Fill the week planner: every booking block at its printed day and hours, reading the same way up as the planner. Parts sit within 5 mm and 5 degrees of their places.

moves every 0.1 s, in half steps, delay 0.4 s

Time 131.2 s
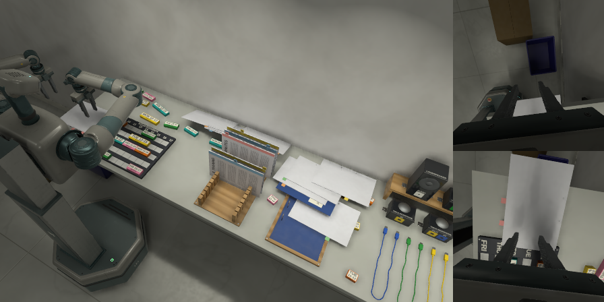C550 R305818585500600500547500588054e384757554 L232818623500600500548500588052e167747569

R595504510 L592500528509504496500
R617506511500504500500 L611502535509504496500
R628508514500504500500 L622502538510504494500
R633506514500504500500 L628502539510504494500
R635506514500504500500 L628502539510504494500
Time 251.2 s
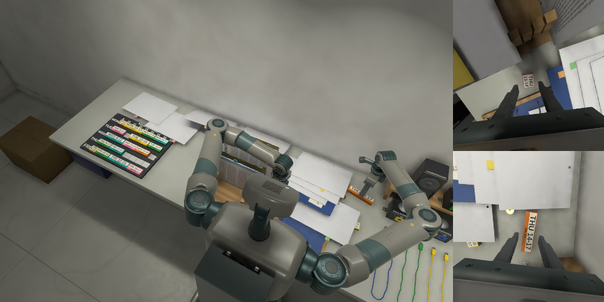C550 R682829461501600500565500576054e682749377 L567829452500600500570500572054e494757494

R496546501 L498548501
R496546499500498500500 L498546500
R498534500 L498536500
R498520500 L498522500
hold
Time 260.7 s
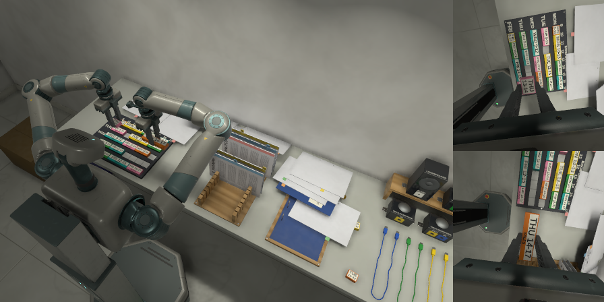C550 R420774493501600500548500588035e496710456 L368774521500600500548500588035e287730526

L501572496
L499600496
L499620498
L499630496e488558497
L499636496
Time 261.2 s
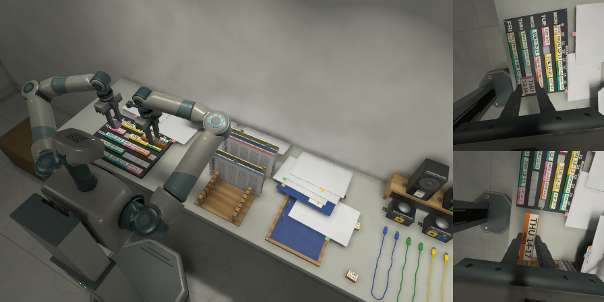C550 R420774493501600500548500588035e496710457 L368777521500600500548500588035e286732526

L499636496
L499634496500498498500
L499620498
L499604498
L499574498
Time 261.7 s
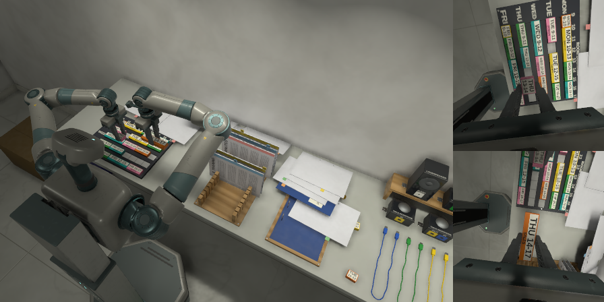C550 R420774493501600500548500588035e496710457 L367803521500600500548500588035e284744525

L499550496
L501524496502500500500
hold
hold
L500498498
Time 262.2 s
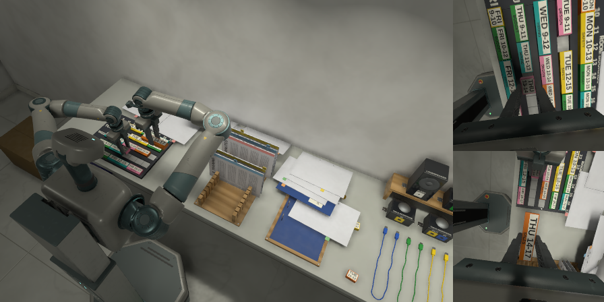C550 R420774493501600499548500588035e496710457 L367829521500600500547500588035e282757524

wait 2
L500502500
L502506500e501496502
L502512500
L500516500
L498520500
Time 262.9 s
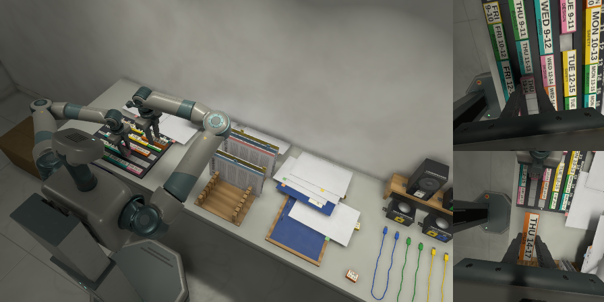C550 R420774493501600499548500588035e496710457 L367831521500600500547500588035e283758524

L496520499
L496516501
L496512501
hold
hold
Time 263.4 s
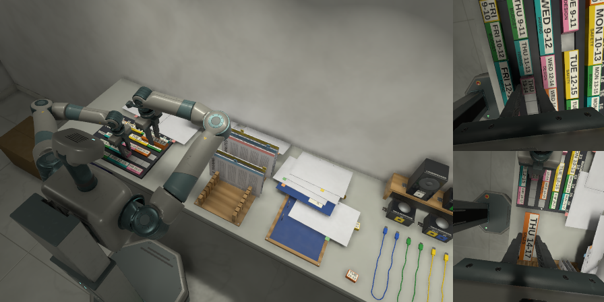C550 R420774493501600499548500588035e496710457 L367835522500600500547500588035e283758524

hold
L500498498
hold
hold
L500498498500500500519
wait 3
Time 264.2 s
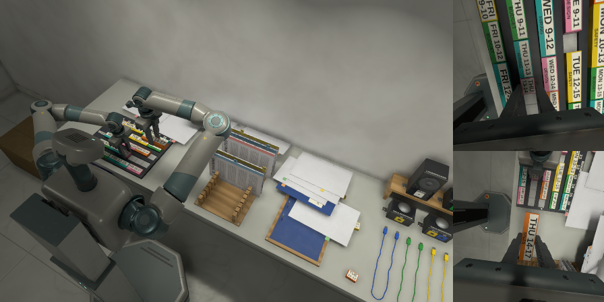C550 R420774493501600499548500588035e496710457 L366837522500600500547500588035e282759523

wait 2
L500492498
L500484498
R499502498 L499466498
R493510502 L499444498
R482526508 L486432505
R467544516 L464432518
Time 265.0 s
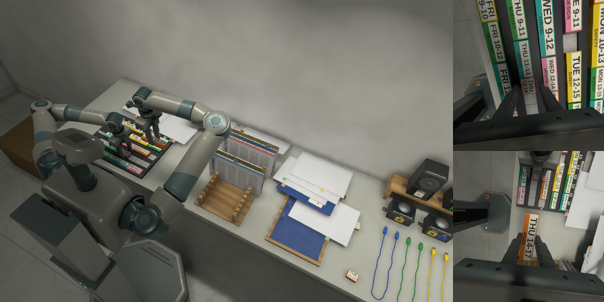C550 R420774493501600499548500588035e496710457 L366837522500600500547500588054e282759523

R450566524 L438448534
R436586531 L411468547
R427598535 L397486554
R424604538e431564552 L390494558
R424606540e425562549 L397498556
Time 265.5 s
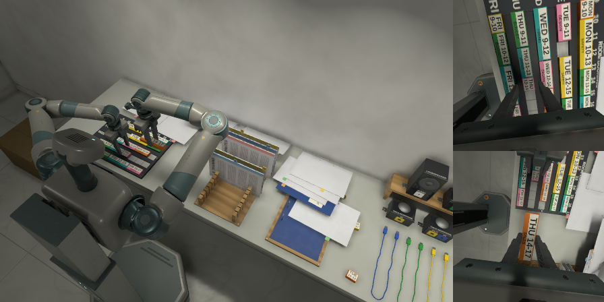C550 R416779495501600499548500588035e493712459 L363825524500600500547500588054e279754522

R424606540502498500500 L409498549
R426606541 L428498537
R426606541 L450498526
R433602534 L471496515
R447594528
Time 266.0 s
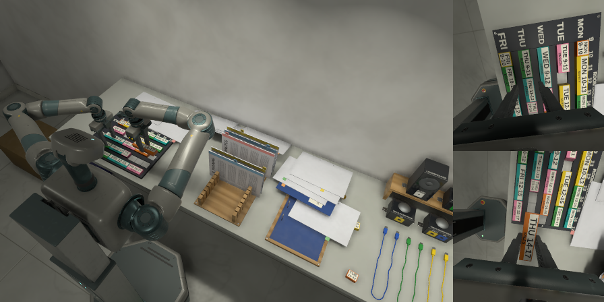C550 R401801503501600499548501588035e479724470 L341823536500600500547500588054e262751510

R466578518
R482556508
R493540502
R498526500 L500498498
R499518498e494510500
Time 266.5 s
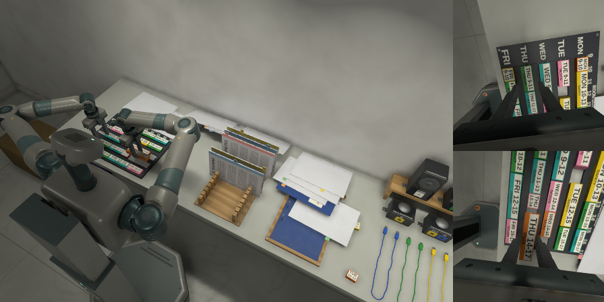C550 R385824512501600499547500588035e461742478 L332823541500600500547500588054e256750504

Re496502501
hold
hold
hold
hold
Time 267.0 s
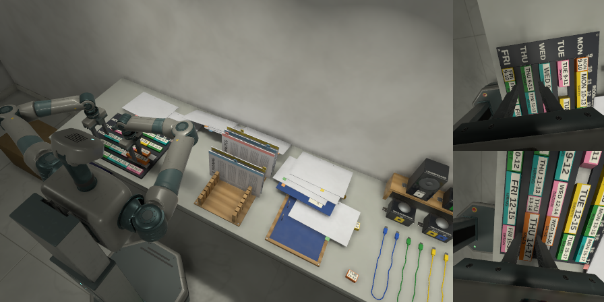C550 R384831512501600499547500588035e460745478 L332823541500600500547500588054e256750504

R505498495
R510498494
R510502494
R505508495
R501514496
R499516498
R496512501
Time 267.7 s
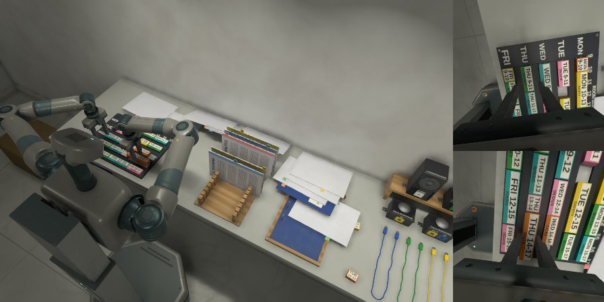C550 R386831512501600499547500588035e461745478 L332823541500600500547500588054e256750504

R491508502
R493508502
R496510499
R500512498
R503512495
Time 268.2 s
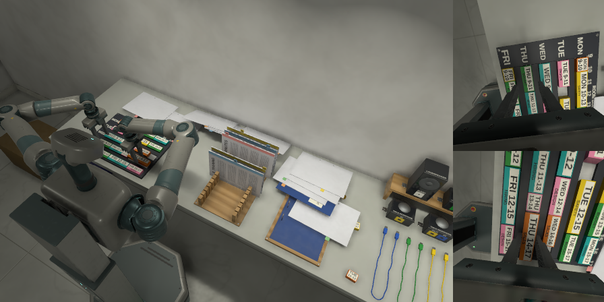C550 R385834512501600499547500588035e461747478 L332823541500600500547500588054e256750504

R505508495
hold
hold
R500498498
hold
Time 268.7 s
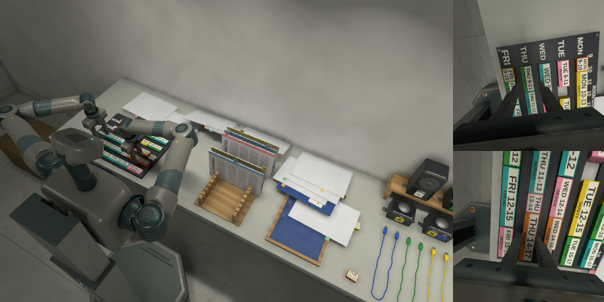C550 R385837512501600499547500588035e460749478 L332823541500600500547500588054e256750504

hold
R500498498500500500519
hold
hold
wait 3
R501492496 L504494499
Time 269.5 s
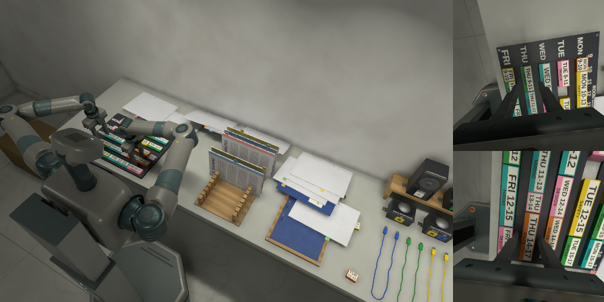C550 R385837512501600499547500588054e460750478 L332823541500600500547500588054e256750504

R501484496 L512490503
R502466499 L524480510
R504444499 L540468521
R516424502e516452496 L558454531e550490548
R537410509e529440491 L574442542500502500500
R564410516 L586434551
R589416525500502500500 L593428555
R604426529 L595426555
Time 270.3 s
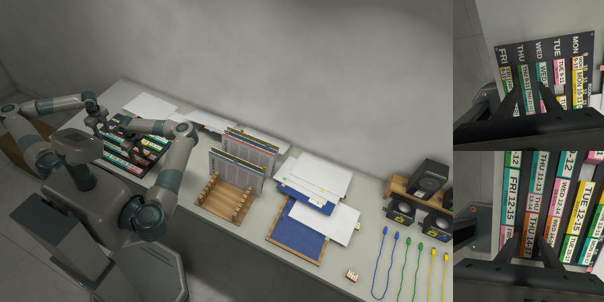C550 R385832512501600499547500588054e460747478 L335820543500600500547500588054e258750507

R610432530 L596426554502502500500
R610434530 L596426554
R610434530500502500500 L595426555
R610434530 L595426555500502500500e608462544
R612434531e554466468 L597426556
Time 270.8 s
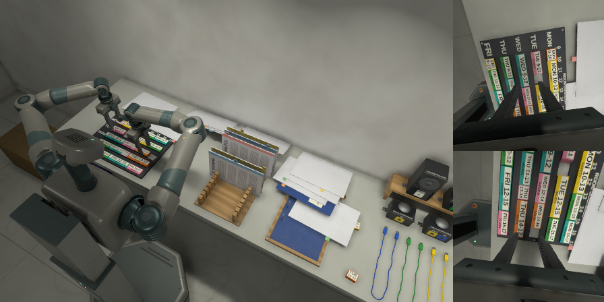C550 R401813517501600500548500588054e475734474 L355806555500600500548500588054e279745523

R612434531 L597426556502502500500
R612434531500502500500 L594426553502502500500
R610436530 L586432549
R610436530 L576440542502502499500
R610434530500502498500 L559454534
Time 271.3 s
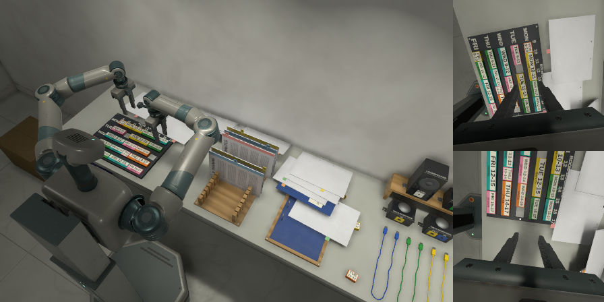C550 R424800525500600499549500587054e488727467 L375790568500600499549501587054e302737533

R610434530 L542466523
R600438528e512476486 L524478512e541482500
R587448522e507482487
R568458517e500482494 L504494499
R549470511e499494498
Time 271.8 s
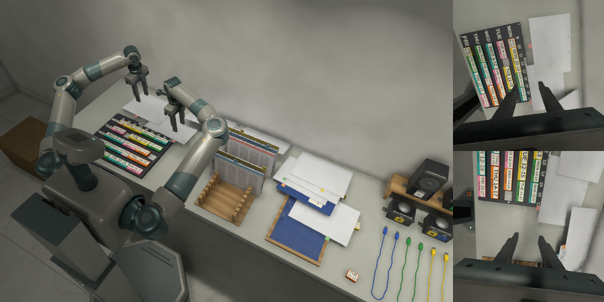C550 R448786533500600499550501587054e495722461 L392778578500600500551500586054e321730536

R530482506e496496501
hold
hold
hold
R500498498502502500500
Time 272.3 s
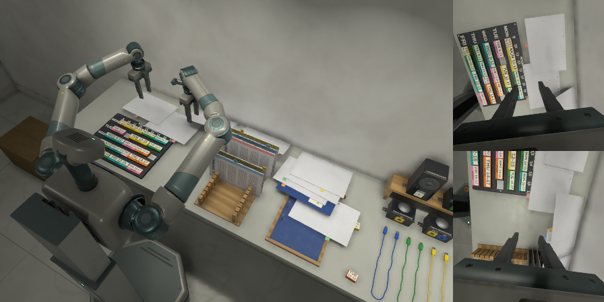C550 R463777537500600499550501587054e496719460 L394776580500600500551500586054e323729536

hold
hold
R501498496500500500500
B500497500
B501492500
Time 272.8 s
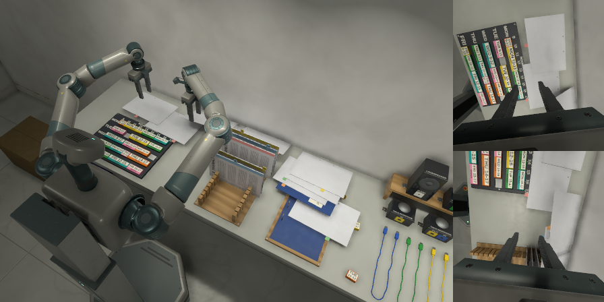C550 R465776538501600500551500586054e496718459 L394776580500600500551500586054e323729536

B502487500
B503481500
B504475500
B504470500
B505466500
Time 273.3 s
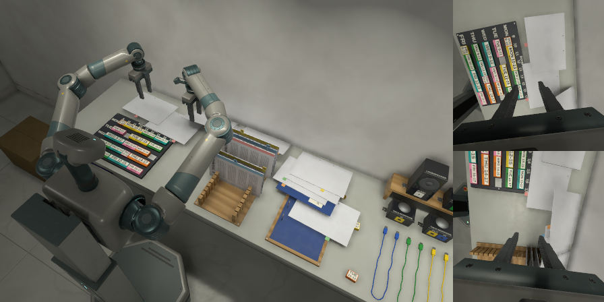C550 R466776537501600499551500586054e498718459 L395776579501600500551500586054e324729535

B506462500
B507457500
B507452499
B507448499
B508444500
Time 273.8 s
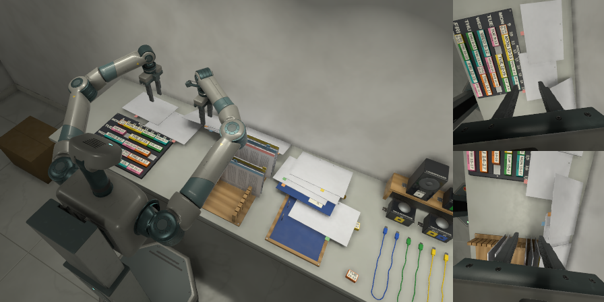C550 R484776531501600500551500586054e516718452 L413776573500600500551500586054e342729529

B509441500
B509438500
B509436499
B509433500
B510431500
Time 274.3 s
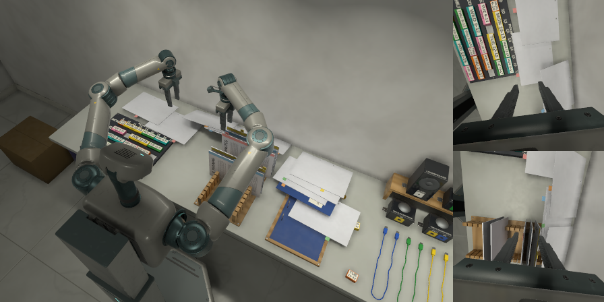C550 R512776520501600500551500586054e544718442 L441776562500600500551500586054e370729519

B510429500
B511428499
B511428499
B511428500
B510427500
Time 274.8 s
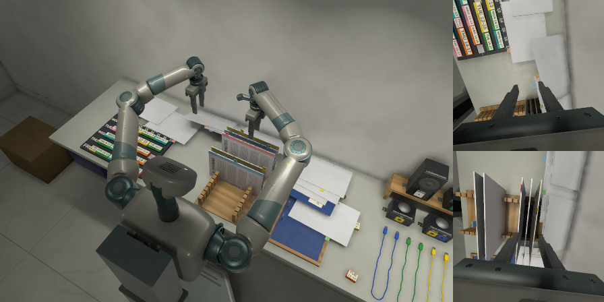C550 R547776507501600500551500586054e579718429 L476776549500600500551500586054e405729505

B510428500
B510429499
B510430499
B510432500
B510434500
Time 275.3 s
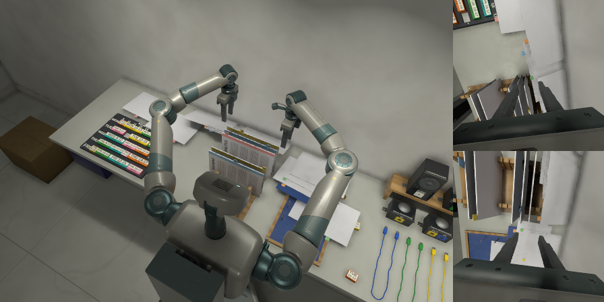C550 R585776493501600499551500586054e616718414 L514776535500600500551500586054e443729491

B510437499
B509440500
B508443500
B507446500
B507450500
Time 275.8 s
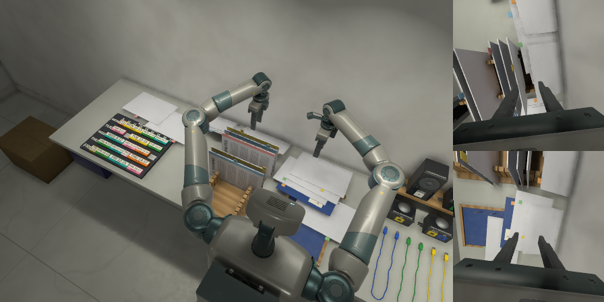C550 R621776480500600500551500586054e652718401 L550776522500600500551500586054e478729478

L499498498 B507455500
B506459499
B505464499
B505468500
B504474500
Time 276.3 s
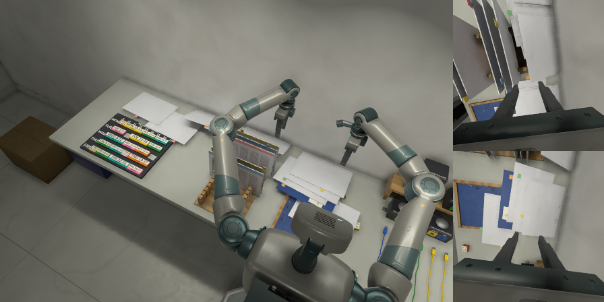C550 R646776470500600500551500586054e674718392 L574776512500600500551500586054e501729470

B503479500
B502484500
B502489500
hold
hold
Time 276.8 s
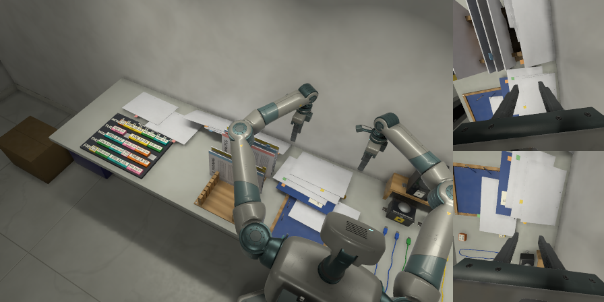C550 R663776464500600500551500586054e692718385 L592776506500600500551500586054e519729463

hold
hold
hold
hold
R501508496500500502500 L501506496498500501500
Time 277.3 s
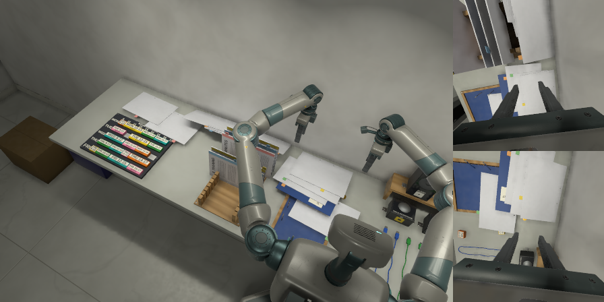C550 R666776463501600499551500586054e697718384 L595776505500600500551500586054e524729461

R499520496497500503500 L499518496
R499540496495500503500 L499540496495500503500
R501562496495500503500 L499562496495500503500
R500588498495498503500 L501588496495500505500
R500608498495498503500e501562513 L501606496495498505500
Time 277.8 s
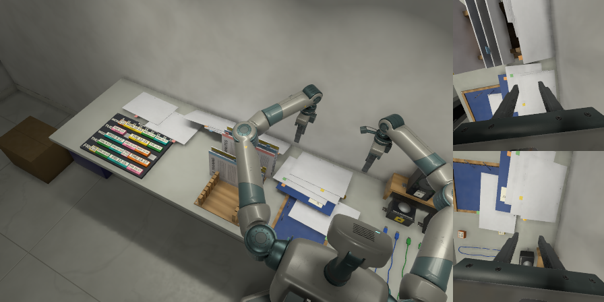C550 R666777462500600499551501586054e697719384 L595777505500600499551501586054e524729462

R501620496495498505500 L501618494495498505500
R501624496495500505500 L500622494495498503500
R501620496 L500618494495500503500
R501612496495500503500 L499610496495500503500
R501592496495498503500 L499590496495500503500
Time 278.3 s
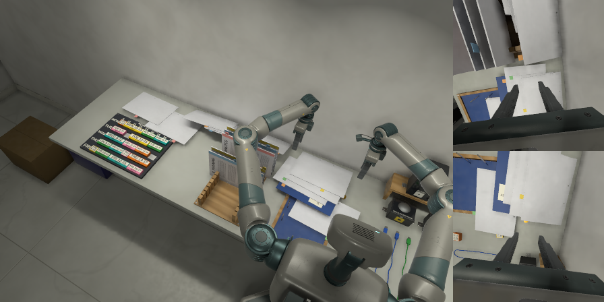C550 R666794463498600495551505586054e698727386 L595794505497600496551505586054e525736462

R501574496495498503500e484548513 L499572496495500503500
R501558496497500503500e484534513 L499556496495500503500
R499548496497500503500e485530509 L500546494
R501538496 L499538496498500501500
R501530496 L501530496
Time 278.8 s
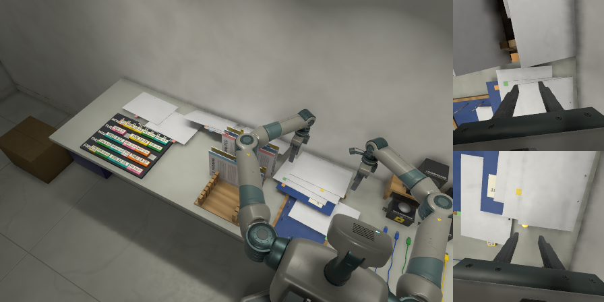C550 R666819463495599490550511586054e697744388 L595819504494599491550511586054e527750463

R500518498
L501506496
hold
hold
hold
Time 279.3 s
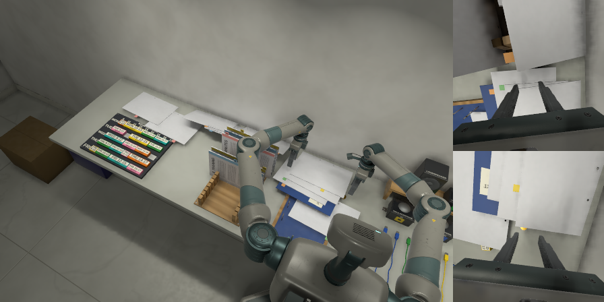C550 R666828462494599489550513586054e696749389 L594827504493599489550513586054e529754463

hold
R499506496 L501506496
R500514494 L501514494
R498530493500502502500 L502530492
R500538494 L502538492500498500500
R500538494 L500538494
R499530496 L499530496
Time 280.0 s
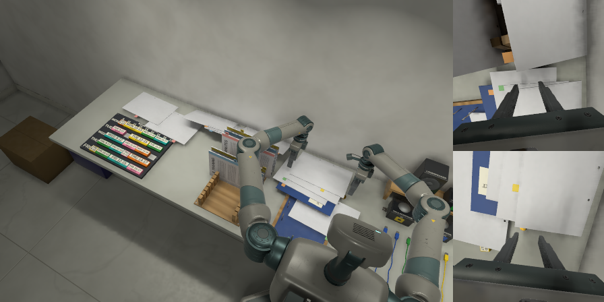C550 R666828462494599489550513586054e696749389 L594828504494599489550513586054e529754463

R494518499 L500516498
R489506503 L501506496
R486498505 L503500495
R486498507 L506498493
R488498505 L510498492
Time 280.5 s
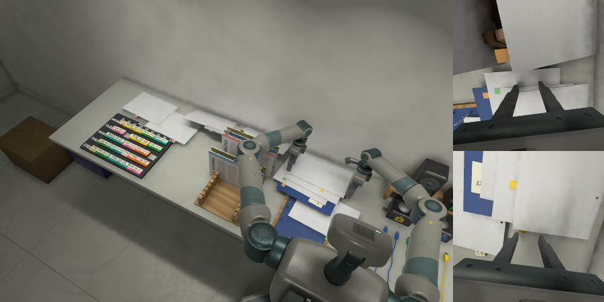C550 R666836462493599488550514585054e695754389 L595835503493599488549513586054e529758462

R484498506503500503500 L515498489499500498500
L516498487
L516496487
R484492506 L516492487
R484486504 L516486487
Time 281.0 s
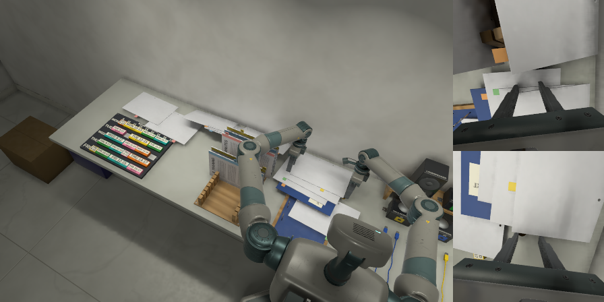C550 R664837463494599488550514586054e693755390 L595836503493599489549513586054e530759462

R484472504 L518472488
R484458504 L518458488
R484442504e500470502 L518440488
R484428504e500462502 L516426487
R484412504e499452504 L516412487
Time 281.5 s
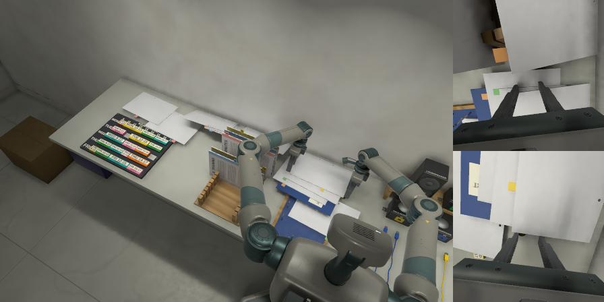C550 R664836463494599488550514586054e693754390 L594835503492599489549513586054e529758463

R484400504 L518400488
R485398502 L518400488
R485406502 L518404488
R483418504 L516418487
R484434504 L516432487
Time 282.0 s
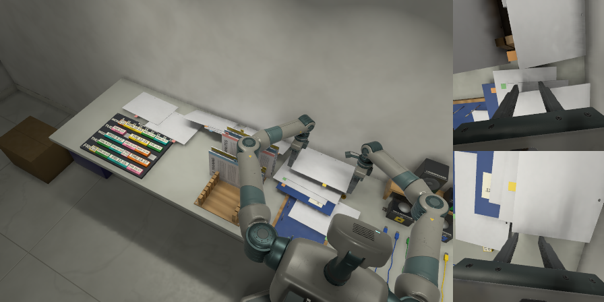C550 R664821463494599488550513586054e694745390 L594821503492599489549513586054e528751463

R484452504 L516450487
R484466504 L518466488
L518478488
R484488504
hold
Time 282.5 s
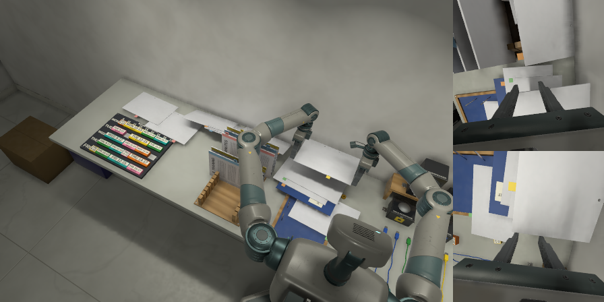C550 R664806463494599488550513586054e694738389 L594806503492599489549513586054e528744463

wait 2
R490496499 L523494483
R499496496 L532494479
R514496487e519500488 L549494471
R530496479e533498477 L565494463
R550496467e548498467 L584494454
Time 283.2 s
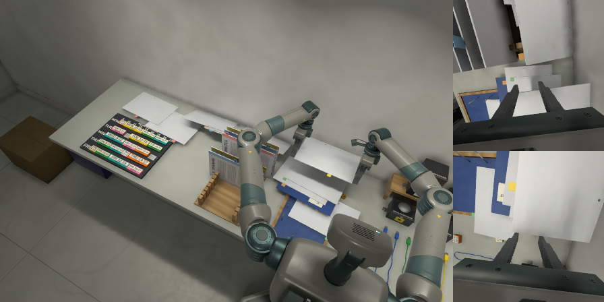C550 R664804463494599488550513586054e694736389 L594803503492599489549513586054e529742463

R566496459505502505500 L599494445500500494500
R578500454 L611498440e576496495
R580506453505502505500e566512443 L613504436e582502494
R564530461e553526454 L597528444
R542556474e534534472 L575554457
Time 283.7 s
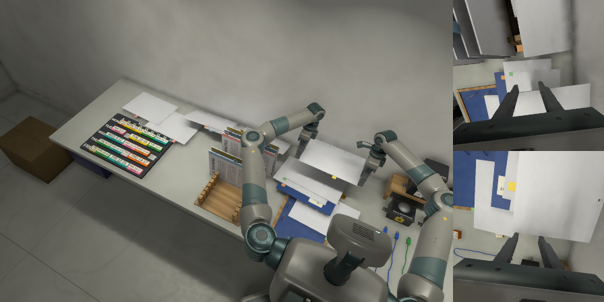C550 R673804459494599488550513586054e703735383 L603803499492599489549514586054e536742463

R516588487e515556489 L547588471
R496606499e504564501 L529606483
R486606505 L520608487
R484598504 L516600487
R483582504 L516580486
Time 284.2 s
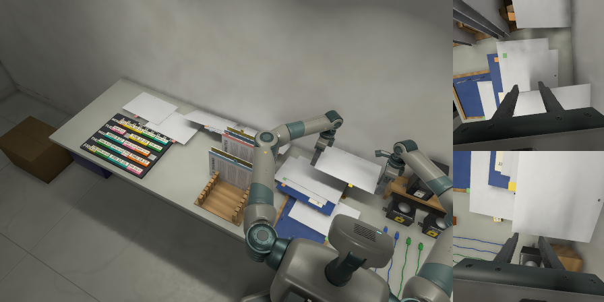C550 R689808450494599489550512586054e714738374 L620807491491599490550513586054e547744463

R483564504 L516562487500500494500
R483544504 L516542487
R484526506 L516528487
R486512505 L513514489
R489504503 L508504492
